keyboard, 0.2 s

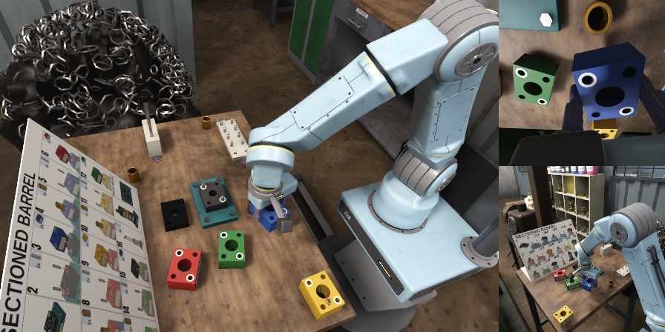R 63 591 426, -1 100 -1, 81 1 58, 56. Base. Camera 667, 5 72 70, 100 -7 0

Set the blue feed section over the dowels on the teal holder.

> a45 r13 w25 e6 x10
